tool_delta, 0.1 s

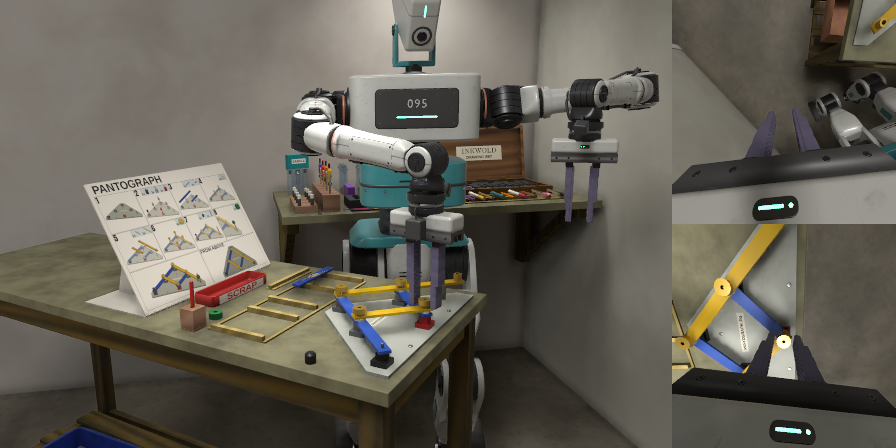R 159 375 1032, 0 100 0, 76 0 -65, 34. L 522 267 1242, 0 100 0, -94 0 33, 31. Base. Camera 435, 0 22 98, 100 2 0

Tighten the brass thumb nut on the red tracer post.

R500500500501500446500 L500500500 B500500500
